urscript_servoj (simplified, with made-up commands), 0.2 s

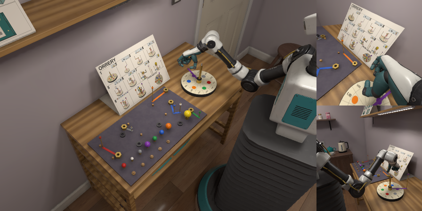R joints 30 15 100 35 -90 10, 562 -230 947, -4 34 -94, 99 12 0, 21, tips 17 22 107, 17 73 107, 6 44 74, -10 40 66, -21 39 60. Torso joints 353. Base. Camera 174 857 1902, 31 -59 -75, -88 -47 0
servoj([0.5267, 0.2666, 1.7531, 0.6126, -1.5794, 0.1750])
rq_move(199)
set_thumb([0.017, 0.022, 0.107])
set_index([0.017, 0.073, 0.107])
set_middle([0.006, 0.044, 0.074])
set_ring([-0.010, 0.040, 0.066])
set_little([-0.021, 0.039, 0.060])
set_torso([0.353])
set_base([0.000, 0.000, 0.0000])

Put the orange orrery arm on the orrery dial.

servoj([0.6180, 0.1363, 1.5381, 0.5104, -1.5024, 0.0151])
rq_move(198)
set_thumb([0.016, 0.021, 0.107])
set_index([0.016, 0.073, 0.107])
set_ring([-0.010, 0.040, 0.065])
set_base([0.000, 0.000, 0.0001])
